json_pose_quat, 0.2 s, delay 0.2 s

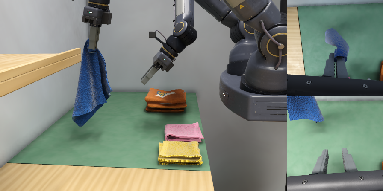R 462 9 969, 66 7 -75, 12 -99 0, 29. L 616 129 1107, 20 -3 -98, -14 -99 0, 3. Base. Camera 335 1107 1192, 11 -96 -25, -99 -11 -2
{"right": {"position": [0.462, 0.009, 0.969], "rotation": [0.019, -0.933, -0.055, -0.355], "gripper": 0.029}, "left": {"position": [0.616, 0.129, 1.107], "rotation": [0.007, 0.993, -0.068, 0.100], "gripper": 0.003}, "base": [0.000, 0.000, 0.000]}

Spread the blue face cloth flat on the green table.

{"right": {"position": [0.451, 0.038, 0.960], "rotation": [0.035, -0.919, -0.092, -0.381]}, "left": {"position": [0.616, 0.130, 1.109], "rotation": [-0.005, 0.995, 0.040, 0.094], "gripper": 0.000}}
